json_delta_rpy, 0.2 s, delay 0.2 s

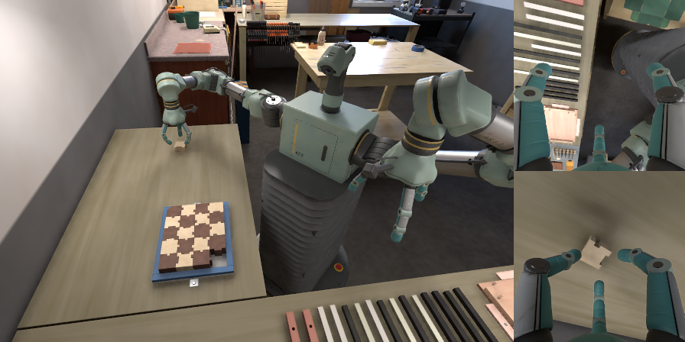R 292 -531 64, 0 1 -100, 69 72 0, 62, tips 0 -39 147, 34 20 147, -34 19 147. L 317 310 291, 0 0 -100, 0 -100 0, 142, tips 0 82 147, 71 -41 147, -71 -41 147. Base. Camera 802 347 703, -58 -49 -64, -66 75 3

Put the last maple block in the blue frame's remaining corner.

{"right": {"position": {"x": 0.4, "y": 0.1, "z": 0.1}, "rotation": {"roll": 0.3, "pitch": 0.1, "yaw": -0.4}}, "left": {"position": {"x": 0.3, "y": -0.2, "z": -0.1}}}
